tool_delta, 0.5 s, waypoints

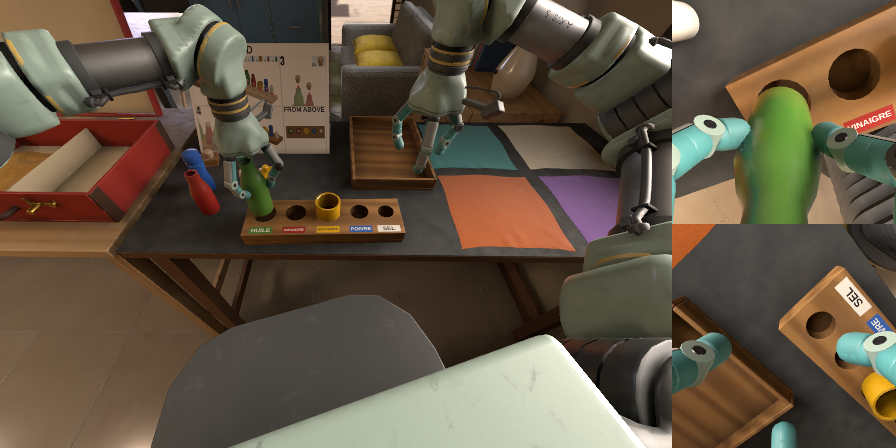R 167 287 423, -1 100 0, -96 0 -28, 74, tips 0 -45 146, 39 22 147, -39 23 146. L -170 345 396, 0 100 0, 99 0 11, 45, tips 0 28 146, 28 -16 146, -27 -16 146. Base. Head -16 50. Camera 476, 0 77 64, 100 0 0

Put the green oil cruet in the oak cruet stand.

R501500500500499500499t500500500i500500500m500500500 L501504508500500499485t500486495i484510493m515511493
